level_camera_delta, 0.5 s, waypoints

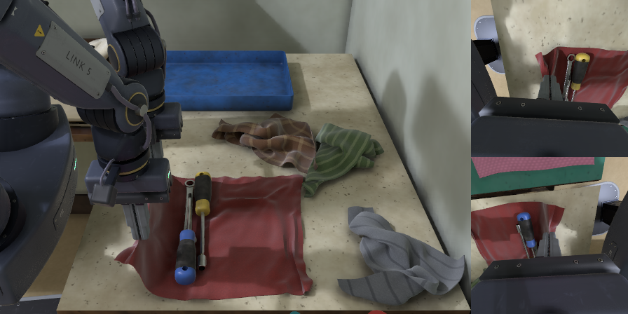R -145 528 535, 4 100 0, -100 4 1, 2. L -145 534 704, 4 100 0, 100 -4 -1, 2. Base. Camera 611, 0 59 81, 100 0 0

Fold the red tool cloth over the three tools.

R545485500500500503500 L550490500501500505501 B500500500
